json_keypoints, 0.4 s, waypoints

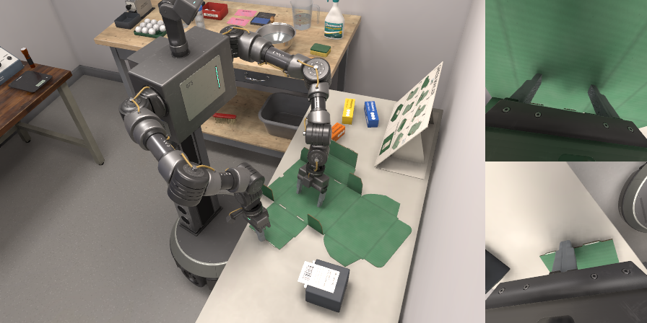R 519 -223 18, 24 -9 -97, -92 30 -26, 0. L 564 28 17, -3 -23 -97, 99 -13 0, 90. Base. Camera 1085 -848 1292, -48 50 -72, 79 61 -11
{"right": {"points": [489.3, -212.1, 133.6, 527.8, -225.8, 20.4, 509.5, -219.8, 15.2]}, "left": {"points": [567.9, 56.2, 133.3, 619.1, 21.4, 16.7, 509.9, 35.3, 16.6]}, "base": [0.0, 0.0, 0.000]}

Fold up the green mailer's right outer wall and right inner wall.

{"right": {"points": [493.4, -195.2, 170.6, 531.9, -207.4, 57.2, 513.5, -201.5, 52.1]}, "left": {"points": [567.2, 55.2, 122.2, 618.2, 20.3, 5.6, 509.0, 34.2, 5.6]}, "base": [0.0, 0.0, 0.001]}
